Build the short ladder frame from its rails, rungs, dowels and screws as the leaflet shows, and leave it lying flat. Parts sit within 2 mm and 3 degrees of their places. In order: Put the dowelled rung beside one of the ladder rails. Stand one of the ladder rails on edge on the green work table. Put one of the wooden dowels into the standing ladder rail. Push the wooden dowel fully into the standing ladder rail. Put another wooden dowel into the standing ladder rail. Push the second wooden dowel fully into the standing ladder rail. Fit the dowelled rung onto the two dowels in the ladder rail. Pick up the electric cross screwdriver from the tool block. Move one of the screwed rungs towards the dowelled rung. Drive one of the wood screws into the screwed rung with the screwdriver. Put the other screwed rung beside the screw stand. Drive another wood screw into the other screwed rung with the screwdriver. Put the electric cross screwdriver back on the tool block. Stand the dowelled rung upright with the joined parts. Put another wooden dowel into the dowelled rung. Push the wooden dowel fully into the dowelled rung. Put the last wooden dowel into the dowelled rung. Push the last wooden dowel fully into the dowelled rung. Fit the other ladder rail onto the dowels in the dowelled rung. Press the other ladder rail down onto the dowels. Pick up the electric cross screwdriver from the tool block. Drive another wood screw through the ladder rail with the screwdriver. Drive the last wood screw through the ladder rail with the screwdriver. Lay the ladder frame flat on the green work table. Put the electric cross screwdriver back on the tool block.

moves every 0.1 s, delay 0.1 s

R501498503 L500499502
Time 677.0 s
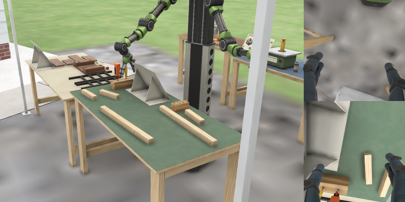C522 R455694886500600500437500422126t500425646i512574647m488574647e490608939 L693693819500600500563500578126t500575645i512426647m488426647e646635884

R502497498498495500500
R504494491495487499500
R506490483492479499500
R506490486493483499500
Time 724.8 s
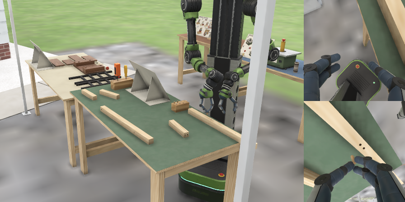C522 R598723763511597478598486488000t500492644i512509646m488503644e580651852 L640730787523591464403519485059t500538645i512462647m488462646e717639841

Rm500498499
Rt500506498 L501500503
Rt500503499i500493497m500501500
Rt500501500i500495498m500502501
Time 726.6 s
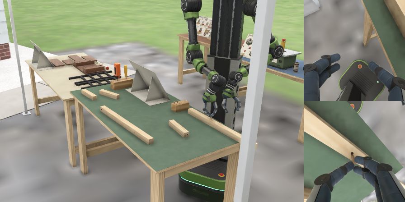C522 R603729767514597480597482482000t500491645i512509646m488504645e580652853 L643730790521591463402518488059t500538645i512462647m488462646e720637842

hold
R500503501
R500507501
R500508501
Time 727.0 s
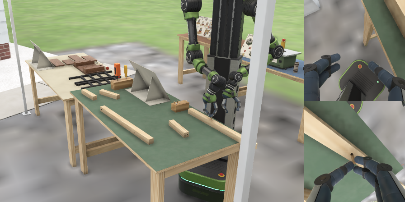C522 R603730767514597480597482482000t500491645i512509646m488504645e580651852 L643730790521591463402518488059t500538645i512462647m488462646e720637842

R500507501
R500504501
hold
Rt500503499
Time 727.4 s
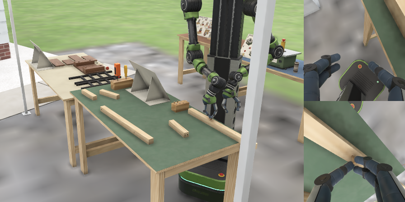C522 R603731767514597480597482482000t500491645i512508646m488504645e580651852 L643730790521591463402518488059t500538645i512462647m488462646e720637842

Rt500504499m500499500
Rt500505498i500494498
Rt500506497i500493497m500498499
R500502501t500507497i500492497m500497499
R500503501t500505498i500494498m500498499
Rt500501500i500498499m500499500
Rt500499500i500501500m500502500
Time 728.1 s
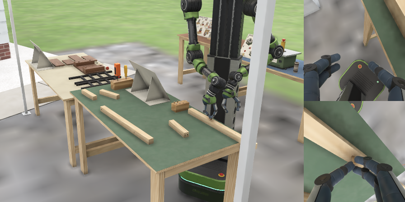C522 R603732767514597480597482482000t500492644i512509646m488503645e580651852 L643730790521591463402518488059t500538645i512462647m488462646e720637842

Rt500497500i500502500m500504500
Rt500496500i500503500m500505500
Rt500496500i500504500m500505501
Rt500497500i500503500
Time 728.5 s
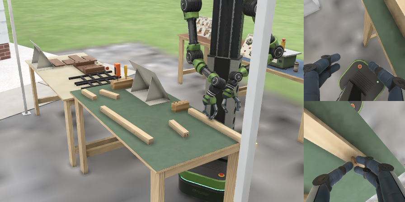C522 R603732767514597480597482482005t500488645i512512646m488507645e580651852 L643730790521591463402518488059t500538645i512462647m488462646e720637842

Rm500505501
Rt500498501i500501500m500505501
Rm500505501
hold
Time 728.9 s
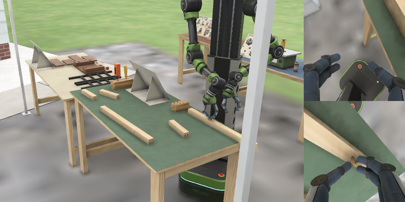C522 R603732767514597480597482482012t500485646i512514646m488513646e581651852 L643730790521591463402518488059t500538645i512462647m488462646e720637842

hold
R499490501
R498481501
R492481500
R487489499
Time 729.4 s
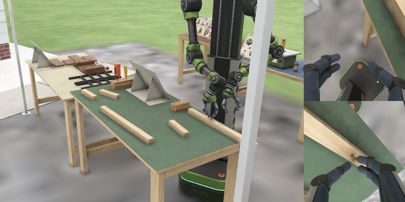C522 R603728767514597480597482482012t500485646i512514646m488514646e580652853 L643730790521591463402518488059t500538645i512462647m488462646e720637842

R487499499
R492505499
R497508500
R499510501
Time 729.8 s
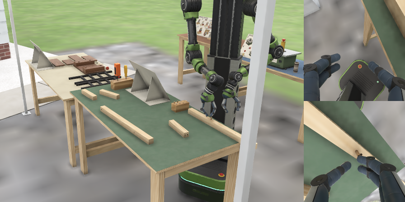C522 R599729766514597480597482482012t500485646i512514646m488514646e579652853 L643730790521591463402518488059t500538645i512462647m488462646e720637842

R500511501
R500513501i500501501
R499515502
R498516502
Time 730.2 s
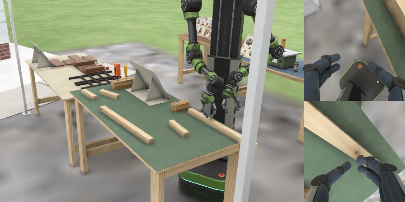C522 R600731766515597480597482482012t500485646i512513644m488514646e579651852 L644730790521591463402518488059t500538645i512462647m488462646e720637842

R498518502i500503503
R498519502i500503504
R498518502i500504505
Ri500505506
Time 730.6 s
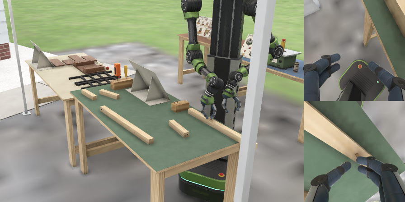C522 R600733766516597480597481483011t500485646i512512643m488514646e580651851 L644730790521591463402518488059t500538645i512462647m488462646e720637842

Ri500505507
Ri500506508
Ri500507508
Ri500508509
Ri500509509
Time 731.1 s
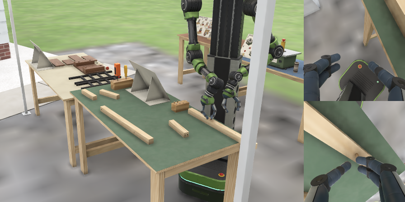C522 R600732766516597480597480483011t500485646i512511644m488514646e580651851 L644730790521591463402517488059t500538645i512462647m488462646e720637842

R496514503i500510509
R496504502i500511508
R496491503i500512508
R497476505499501502500i500512506
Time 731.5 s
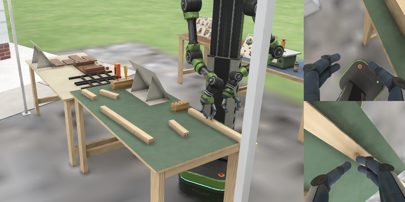C522 R599731766515597481597481482012t500485646i512514649m488514646e579652852 L643730790521591463402518488059t500538645i512462647m488462646e720637842

R496461510497500501500i500510504
R488458525496500501500i500497497
R478466541496500501500i500493495
R470477552498501503500i500493495
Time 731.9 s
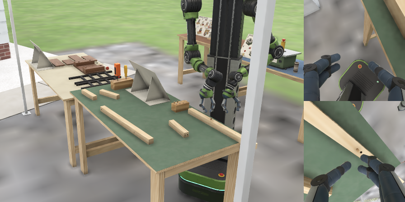C522 R596719772514596477597482483014t500485646i512518650m488514646e575654863 L644730790521591463402518488059t500538645i512462647m488462646e720637842

R466485556500501504500
R465492557502502504500
R465496557502502504500
R467500558502503504500
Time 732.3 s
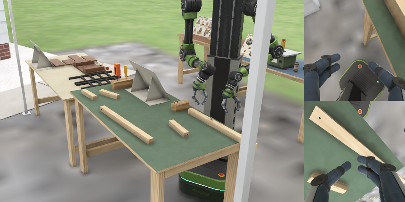C522 R584715792510597477597486481013t500485646i512515647m488514646e568653883 L643730790521591463402518488059t500538645i512462647m488462646e720637842

R468502558502504503500
R470506559502505502500
R472509559502506500500
R476514560501507498500
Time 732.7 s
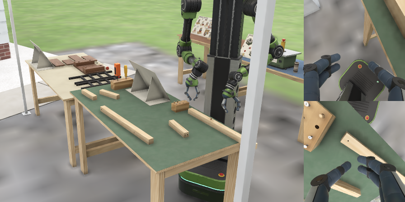C522 R573716812506598479596489476013t500485646i512515647m488514646e564649902 L643730790521591463402518488059t500538645i512462647m488462646e720637842

R480517558500508496500
R487518551499508495500
R493516540499507495500
R497511524
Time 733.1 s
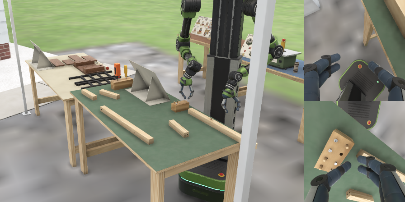C522 R567722830509597478593483467013t500485646i512515647m488514646e564642918 L643730790521591463402518488059t500538645i512462647m488462646e720637842

R499506511500502498500
hold
hold
hold
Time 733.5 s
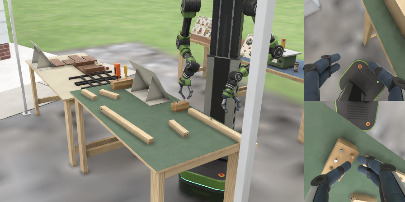C522 R567723832511597478592482465013t500485646i512515647m488514646e564641920 L643730790521591463402518488059t500538645i512462647m488462646e720637842

hold
hold
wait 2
R499508499
R499515499
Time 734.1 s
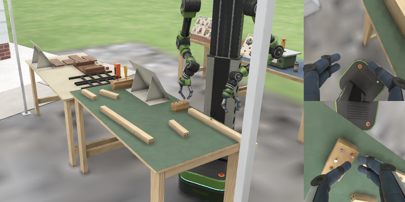C522 R567724832511597478592482465013t500485646i512515647m488514646e565641920 L643730790521591463402518488059t500538645i512462647m488462646e720637842

R499518499
R500516500
R500510500
hold
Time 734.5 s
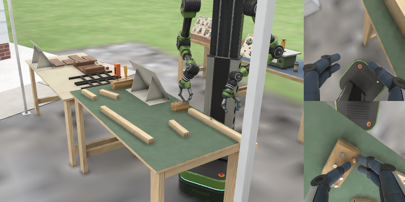C522 R566729832511597478592482465012t500485645i512515647m488514646e565642918 L643730790521591463402518488059t500538645i512462647m488462646e720637842

Rt500504500i500495499m500496500
Ri500494499
Rt500504500m500495500
Rt500504500i500495500m500495500
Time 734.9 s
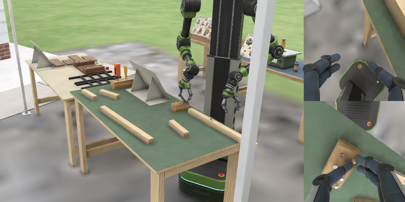C522 R566729832510597478592482465004t500489645i512510646m488510646e565642918 L643730790521591463402518488059t500538645i512462647m488462646e720637842

Ri500499500m500495500
Rt500498501i500501500m500495500
Rt500501499i500497498m500499499
Rt500505498i500493498m500498498
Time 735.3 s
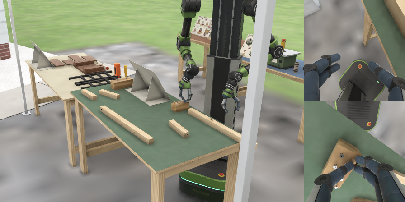C522 R566730832510597478592482465000t500491645i512510647m488505646e565642918 L643730790521591463402518488059t500538645i512462647m488462646e720637842

Rt500508496i500491497m500496497
hold
hold
Rt500504499m500499500
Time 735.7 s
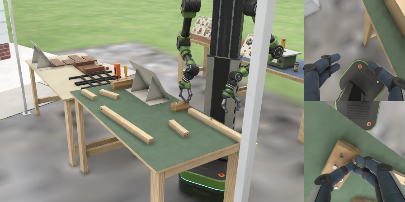C522 R566730832511597478592482465000t500493644i512509647m488503644e565642918 L643730790521591463402518488059t500538645i512462647m488462646e720637842

Rt500501500i500495498m500501501
Rm500502501
R500500500t500501500
R500495500
